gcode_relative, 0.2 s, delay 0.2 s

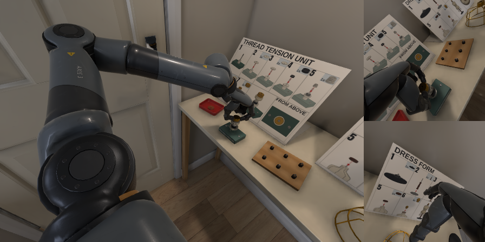R 592 -162 228, 0 0 -100, 88 -48 0, 96, tips 17 -13 122, 29 106 123, 6 107 125, -18 107 121. L 548 258 79, -2 0 -100, -85 52 2, 10, tips 17 -27 107, 25 -63 108, 6 -44 66, -13 -41 58. Camera 105 62 471, 49 55 -67, 75 -66 0

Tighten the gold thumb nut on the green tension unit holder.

T2 G91 G1 X1.2 Y-2.1 Z0.1 A0.0 B0.1 C-18.4 S0.0
